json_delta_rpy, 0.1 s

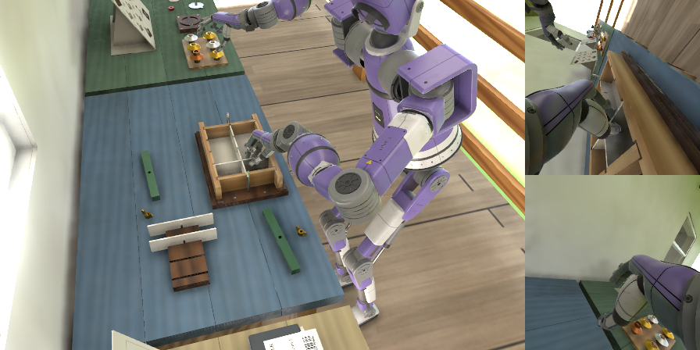R 394 -531 223, 52 -22 -83, 54 -66 52, 67, tips 15 6 124, 23 88 125, 6 88 125, -10 40 66. L 411 -90 43, 55 -14 -82, 7 99 -12, 2, tips 14 -36 125, 24 -51 126, 7 -54 125, -10 -40 61. Base. Camera 749 875 946, -26 -68 -69, -93 37 0

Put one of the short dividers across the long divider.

{"left": {"position": {"x": 0.4, "y": 0.0, "z": 0.8}, "grip": 0.05, "thumb": {"thumb_x": 0.3, "thumb_y": 1.0, "thumb_z": 0.1}, "index": {"index_x": -0.3, "index_y": -1.1, "index_z": -0.2}}}
